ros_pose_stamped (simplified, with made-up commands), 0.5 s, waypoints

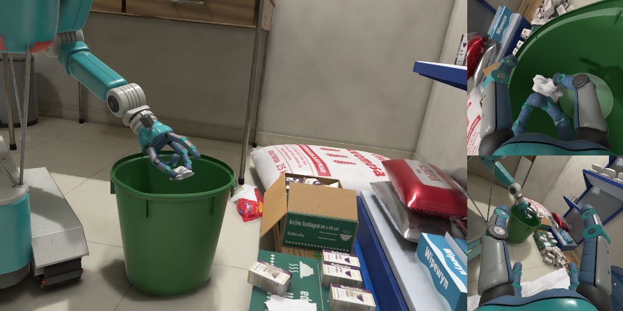R 446 -111 495, -21 97 -9, 96 19 -19, 126, tips 0 -73 123, 72 0 123, 0 72 123, -72 0 123. L 281 413 266, 73 31 -61, 40 -92 1, 39, tips 0 26 124, 61 0 126, 0 -27 124, 14 0 90. Camera 970 23 567, -75 59 -31, 59 80 10
right_pose: {position: {x: 0.4461, y: -0.1107, z: 0.4955}, orientation: {x: -0.517, y: -0.528, z: -0.371, w: 0.562}}
right_gripper: {position: 0.1261}
right_thumb: {thumb_x: 0.0000, thumb_y: -0.0725, thumb_z: 0.1232}
right_index: {index_x: 0.0724, index_y: 0.0000, index_z: 0.1233}
right_middle: {middle_x: 0.0000, middle_y: 0.0724, middle_z: 0.1233}
right_ring: {ring_x: -0.0724, ring_y: 0.0000, ring_z: 0.1233}
left_pose: {position: {x: 0.2815, y: 0.4126, z: 0.2656}, orientation: {x: -0.879, y: -0.186, z: -0.430, w: 0.086}}
left_gripper: {position: 0.0391}
left_thumb: {thumb_x: 0.0000, thumb_y: 0.0259, thumb_z: 0.1238}
left_index: {index_x: 0.0610, index_y: 0.0000, index_z: 0.1260}
left_middle: {middle_x: 0.0000, middle_y: -0.0266, middle_z: 0.1241}
left_ring: {ring_x: 0.0137, ring_y: 0.0000, ring_z: 0.0897}

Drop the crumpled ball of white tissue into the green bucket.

left_pose: {position: {x: 0.2813, y: 0.4136, z: 0.2826}, orientation: {x: -0.879, y: -0.186, z: -0.430, w: 0.086}}
left_gripper: {position: 0.1261}
left_thumb: {thumb_x: 0.0000, thumb_y: 0.0712, thumb_z: 0.1234}
left_index: {index_x: 0.0726, index_y: 0.0000, index_z: 0.1231}
left_middle: {middle_x: 0.0000, middle_y: -0.0720, middle_z: 0.1230}
left_ring: {ring_x: -0.0714, ring_y: 0.0000, ring_z: 0.1232}
